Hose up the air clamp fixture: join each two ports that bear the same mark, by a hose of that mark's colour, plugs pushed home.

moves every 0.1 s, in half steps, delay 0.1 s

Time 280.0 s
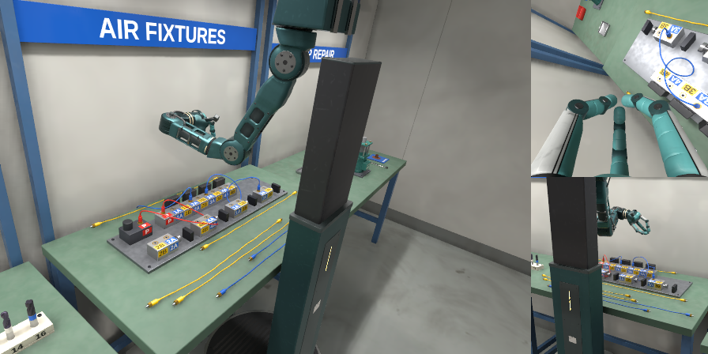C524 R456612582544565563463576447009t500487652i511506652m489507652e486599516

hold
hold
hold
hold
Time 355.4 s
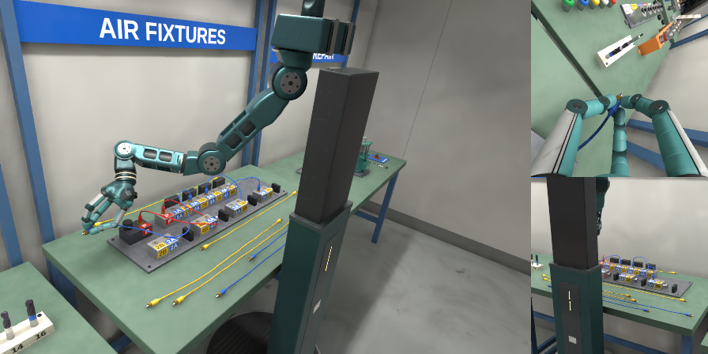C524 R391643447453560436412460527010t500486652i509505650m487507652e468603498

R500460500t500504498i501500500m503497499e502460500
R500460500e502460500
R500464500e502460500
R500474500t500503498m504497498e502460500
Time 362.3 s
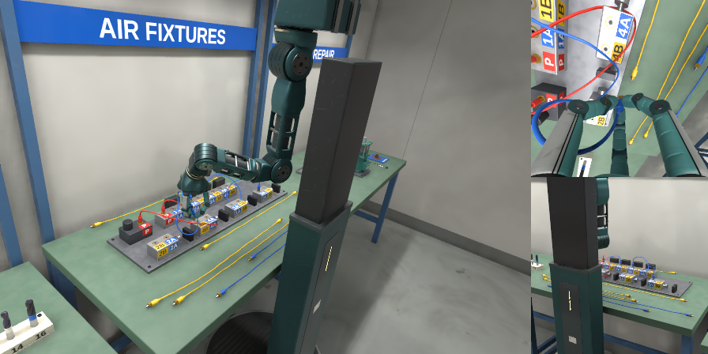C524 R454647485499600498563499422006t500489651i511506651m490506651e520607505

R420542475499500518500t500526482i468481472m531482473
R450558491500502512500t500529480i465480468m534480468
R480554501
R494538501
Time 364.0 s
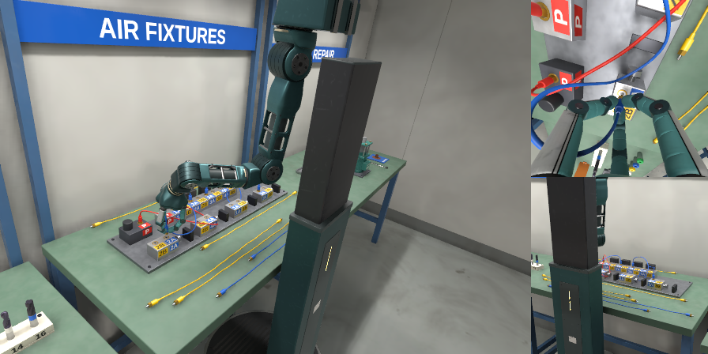C524 R436661479484599495562506421006t500489651i511506651m490506651e513607501

R500508500
R500506500
R500506500
R500506500
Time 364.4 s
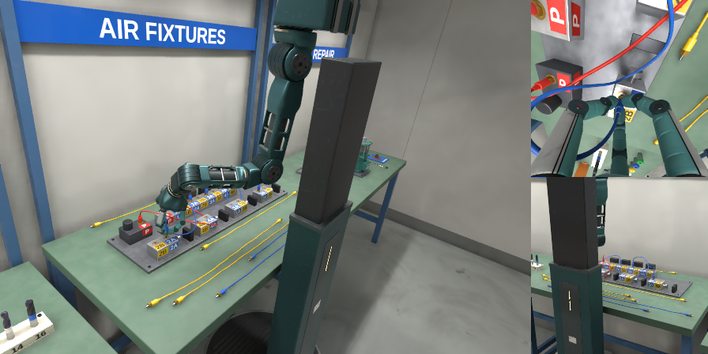C524 R436662479484599495562506421006t500489651i511506651m490506651e513607501

R500506500t500522486i472484478m527484478
R500506500t500525484i469482474m530482474
Rt500527481i466480470m533481470
Rt500529480i465480468m534480468
hold
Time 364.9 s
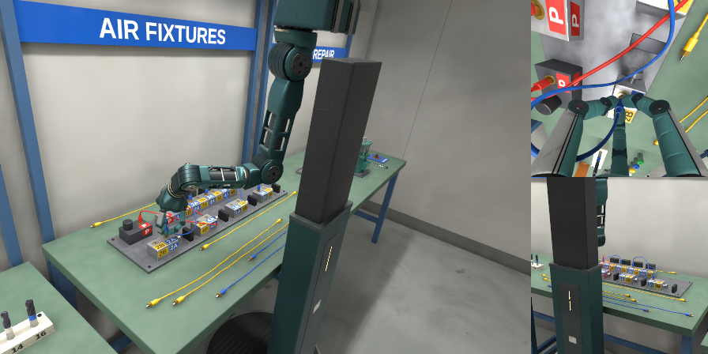C524 R436663479483598494562506421006t500489651i511506651m491505651e513607501

R500506500
R500510500
R500514500
R500520500
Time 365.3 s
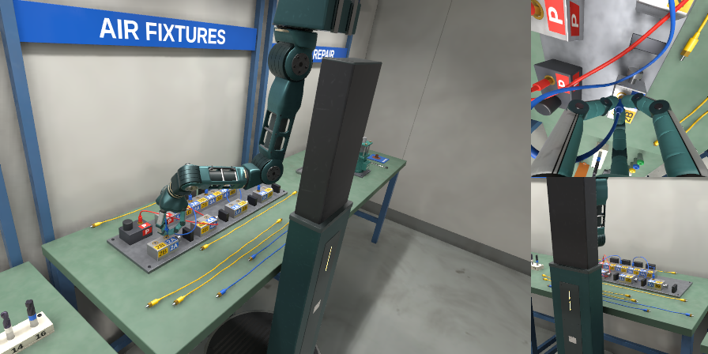C524 R436663479483598494562506421006t500489651i511506651m491505650e513607501

R500522500
R502526500
R502528500
R500526500
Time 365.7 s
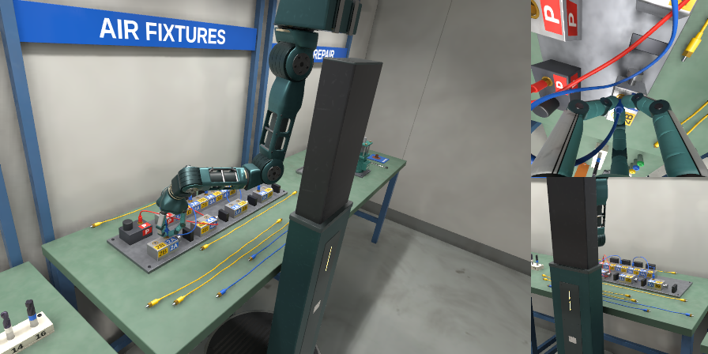C524 R436665478483598494561506421006t500489651i511506650m491505650e513607501

hold
hold
hold
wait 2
R500514502
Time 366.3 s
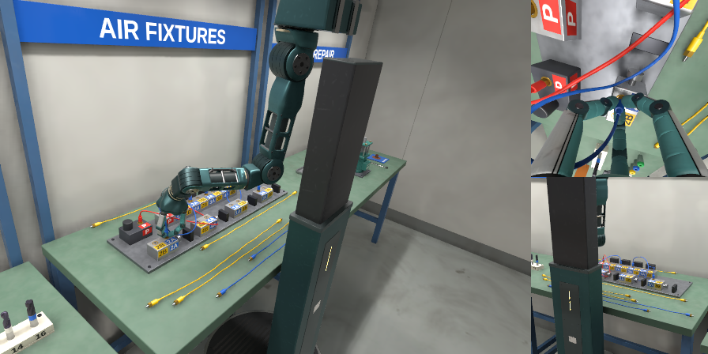C524 R436665478483598494561506421006t500490650i511506650m491505650e513607501

R500506502
R500500502
R500496502
R500496502
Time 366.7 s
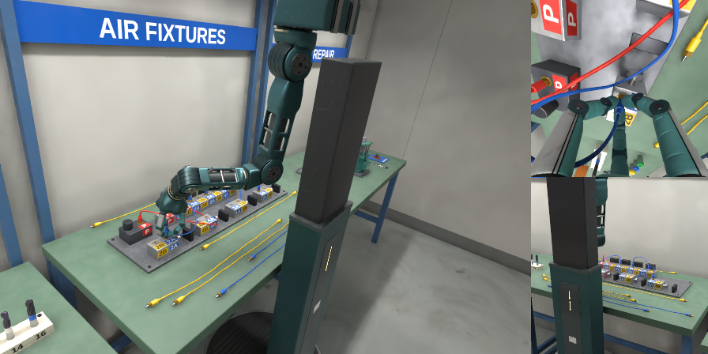C524 R436664478484599495562506421006t500489651i511506651m491505650e513607501

Rt500524484i470483475m530483475
Rt500523486i471483477m529484477
Rt500526483i468481472m532482472
Rt500528480i465480468m535480468
hold
Rt500522486i472484478m528484478
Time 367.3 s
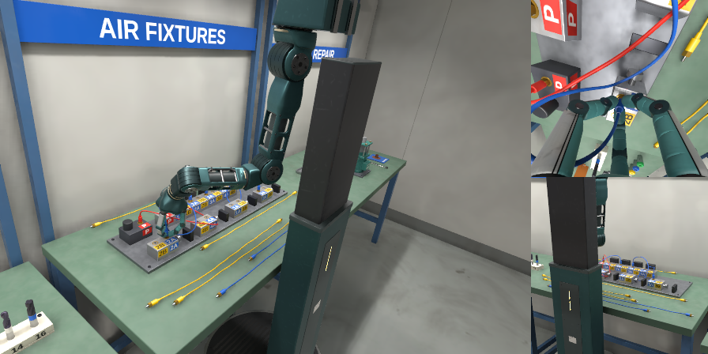C524 R436664478484599495562506421006t500489651i511506651m490505651e513607501

R500498500t500508496i489494494m510494494
Rt500499500i501500500m499500500
Rt500499500
R500496500t500501500
R500480500t500500499
R502458500t500497499i502501499m498501499
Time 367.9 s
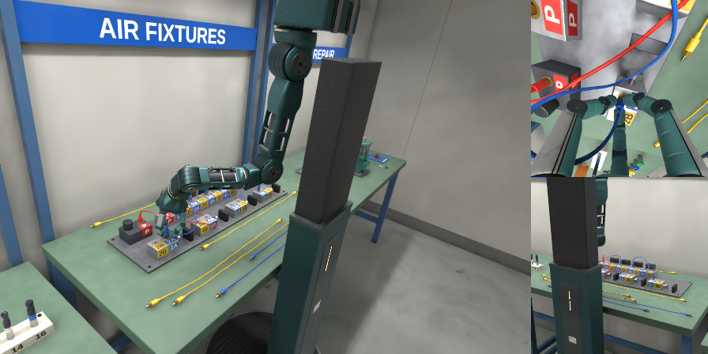C524 R436664478484599495562506421011t500487652i513508652m488507651e513607501

R512430500t500493500i505503500m494503500
R516408502498500498500t500492501m493504501
R491394495489504496500
R452390489481510493500t500498501i502501501
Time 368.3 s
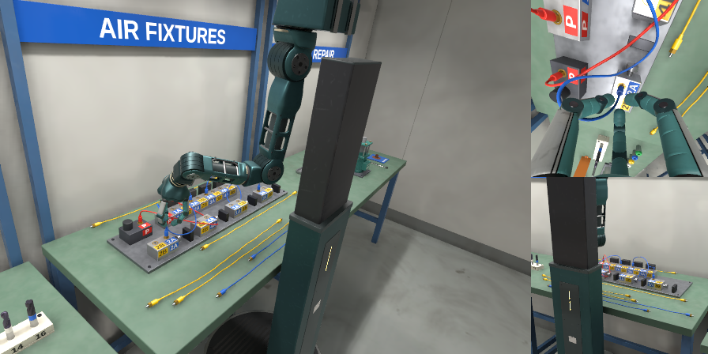C524 R438651479484598494562505421020t500481651i516509652m485509651e514607501

R413402483472512490500m499501501
R386418478466514487500
R373428478463516485500
R374430480461516483500
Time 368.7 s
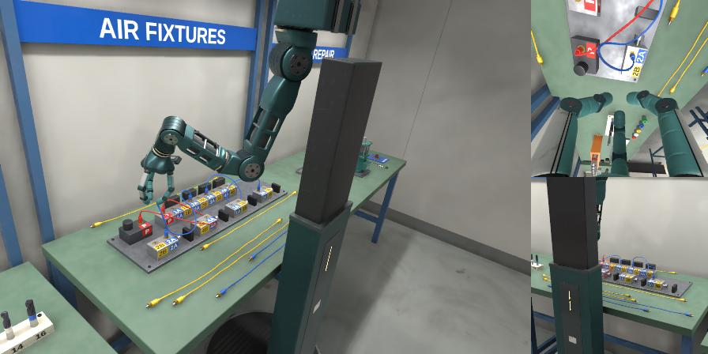C524 R423630475489597477555486417025t500479652i518511652m482511652e493602495

R378430482459518484500
R380426483461520481500t500499500
R388422484463522479500
R398422483463522479500
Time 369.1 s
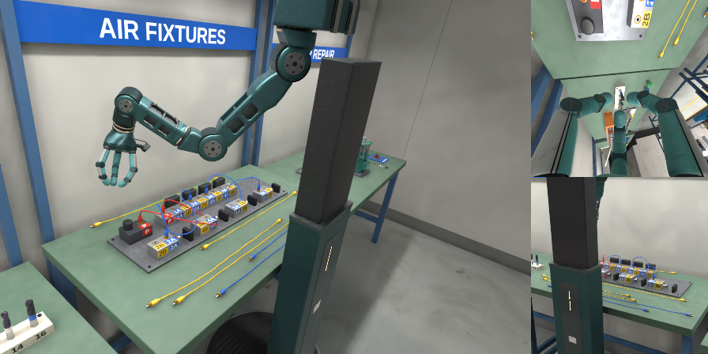C524 R397615469497588452540457419025t500479652i518511653m482511653e465586494

R417430486469520480500
R434438490473518484500
R454452493480516487500
R473468494487512492500
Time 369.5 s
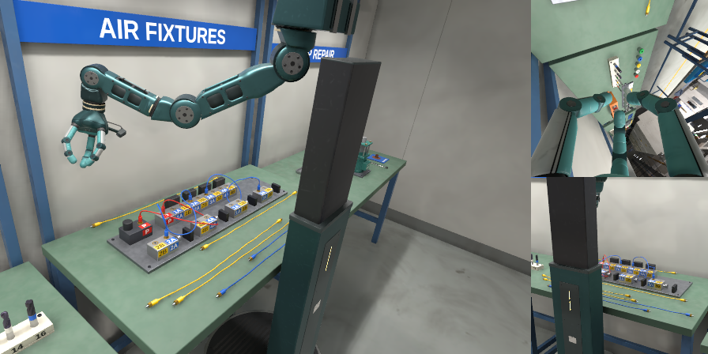C524 R379600466501574433521434428026t500478652i518511653m482511653e446563498

R487482496493506495500
hold
hold
hold
